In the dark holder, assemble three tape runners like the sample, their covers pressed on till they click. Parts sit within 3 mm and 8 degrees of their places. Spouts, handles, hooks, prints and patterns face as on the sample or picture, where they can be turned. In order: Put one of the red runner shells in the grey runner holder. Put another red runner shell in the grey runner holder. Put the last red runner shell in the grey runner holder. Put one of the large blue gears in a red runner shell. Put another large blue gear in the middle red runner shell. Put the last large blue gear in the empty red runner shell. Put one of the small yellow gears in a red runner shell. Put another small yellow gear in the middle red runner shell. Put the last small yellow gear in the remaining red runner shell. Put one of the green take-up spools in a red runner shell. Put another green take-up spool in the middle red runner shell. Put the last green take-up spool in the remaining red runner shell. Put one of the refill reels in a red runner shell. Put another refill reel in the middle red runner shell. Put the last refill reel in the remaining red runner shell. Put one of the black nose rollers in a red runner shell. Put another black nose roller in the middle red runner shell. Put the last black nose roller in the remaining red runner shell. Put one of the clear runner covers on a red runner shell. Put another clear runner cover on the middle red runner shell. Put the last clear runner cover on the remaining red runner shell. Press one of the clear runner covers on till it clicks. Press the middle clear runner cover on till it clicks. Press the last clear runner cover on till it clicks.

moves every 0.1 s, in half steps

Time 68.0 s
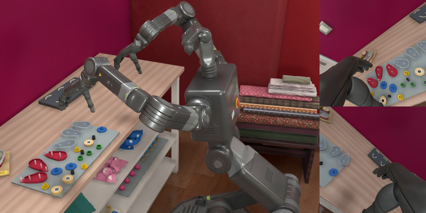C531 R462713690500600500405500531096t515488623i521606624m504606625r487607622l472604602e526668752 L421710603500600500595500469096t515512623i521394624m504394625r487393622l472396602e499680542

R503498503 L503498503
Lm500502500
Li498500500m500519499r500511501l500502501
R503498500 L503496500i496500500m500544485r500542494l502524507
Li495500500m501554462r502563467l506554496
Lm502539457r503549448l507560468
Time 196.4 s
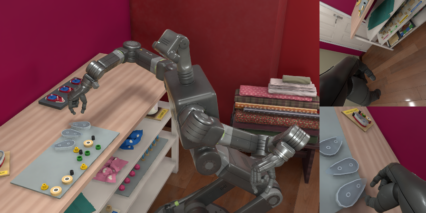C531 R401763679500600500405500470012t515528624i515566625m506544574r490540566l479539559e460719759 L589757537496591459600500491012t515473624i516435626m507456574r490460566l479461559e605761607

R525498385
R525502385501500499500
R523502384
R523500384
R525498385e449488404
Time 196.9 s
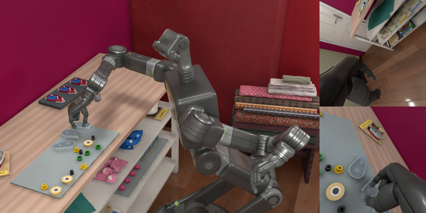C531 R407763650500600500405500470012t515528624i515566625m506544574r490540566l479539559e444717738 L589757537496591459600500491012t515473624i516435626m507456574r490460566l479461559e605761607

R526498384e455488395
R525498385e463486392
R525502385e470494387
R524502387e478494386
R524508387e485500387
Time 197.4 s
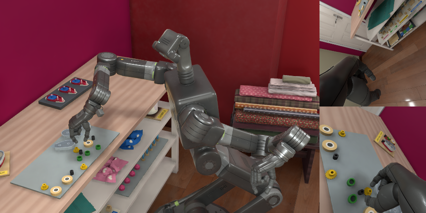C531 R414763621500600500405501470012t515528624i515566625m506544574r490540566l479539559e435714711 L589757537496591459600500491012t515473624i516435626m507456574r490460566l479461559e605761607

R524510387e494502387
R521514398e500508398
R518518417e505510413
R512518441
R507514466
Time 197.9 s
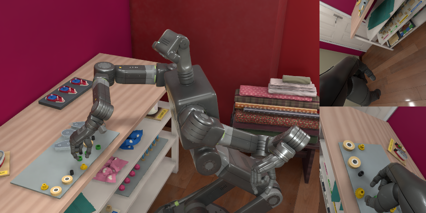C531 R419767599500600501405501470012t515528624i515566625m506544574r490540566l479539559e434716686 L589757537496591459600500491012t515473624i516435626m507456574r490460566l479461559e605761607

R501510487
R497504497
R497500500
hold
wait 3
R497500506
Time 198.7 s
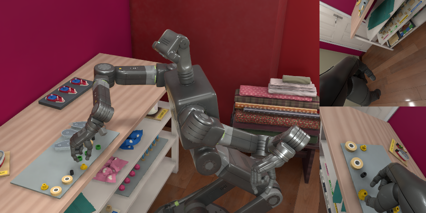C531 R419768597500600500405500470012t515528624i515566625m506544574r490540566l479539559e435717684 L589757537496591459600500491012t515473624i516435626m507456574r490460566l479461559e605761607

hold
hold
hold
R499508501
R499514501
